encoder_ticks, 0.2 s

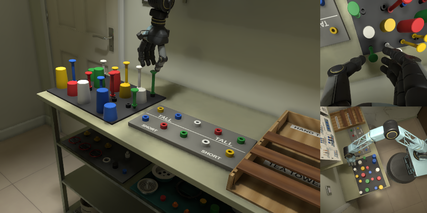R joints 25 48 23 84 -12 52 -84, 822 -107 174, 1 12 -99, 12 99 12, 43, tips 0 -34 176, 30 32 178, 0 32 178, -30 32 178. Torso joints 609. Camera -3 -940 540, 65 61 -44, 70 -71 6
2329,2591,2304,2999,1908,2639,1090,43,0,-34,176,30,32,178,0,32,178,-30,32,178,609

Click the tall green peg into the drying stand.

2329,2600,2306,2986,1912,2642,1091,43,0,-34,176,30,32,178,0,32,178,-30,32,178,609
